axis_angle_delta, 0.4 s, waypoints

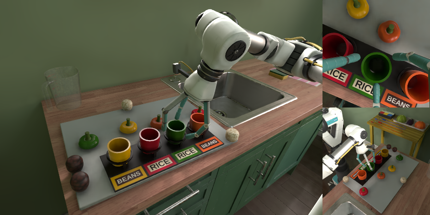R 442 4 75, 28 14 -95, -3 -99 -15, 75, tips 0 -44 199, 38 22 200, -38 22 200. Camera 54 297 444, 73 -43 -53, -48 -88 6

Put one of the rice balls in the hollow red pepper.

position: 2.0 0.6 5.3; rotation: -0.43 0.88 -0.18 2.7; gripper: 7.6; thumb: 0.0 0.0 0.0; index: 0.0 0.0 0.0; middle: 0.0 0.0 0.0
